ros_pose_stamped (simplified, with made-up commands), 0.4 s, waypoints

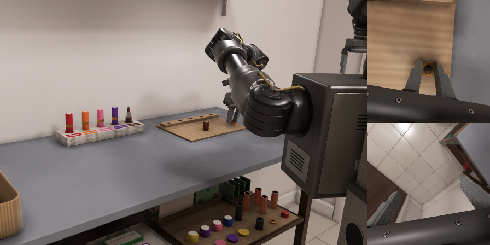R 572 -312 263, 0 0 -100, 0 100 0, 110. L 682 143 31, 28 10 -96, 33 -95 0, 23. Base. Camera -761 623 460, 94 -18 -29, -17 -98 5
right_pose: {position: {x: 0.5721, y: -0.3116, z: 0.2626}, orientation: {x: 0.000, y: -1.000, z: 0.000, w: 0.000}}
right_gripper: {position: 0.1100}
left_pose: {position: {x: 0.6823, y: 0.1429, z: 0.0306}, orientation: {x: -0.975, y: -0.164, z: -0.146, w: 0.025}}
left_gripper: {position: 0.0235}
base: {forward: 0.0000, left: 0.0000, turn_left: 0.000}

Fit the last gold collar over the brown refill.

right_pose: {position: {x: 0.5717, y: -0.3115, z: 0.2629}, orientation: {x: 0.000, y: -1.000, z: 0.000, w: 0.000}}
left_pose: {position: {x: 0.6736, y: 0.2781, z: 0.0761}, orientation: {x: -0.971, y: -0.187, z: -0.147, w: 0.028}}
left_gripper: {position: 0.0000}
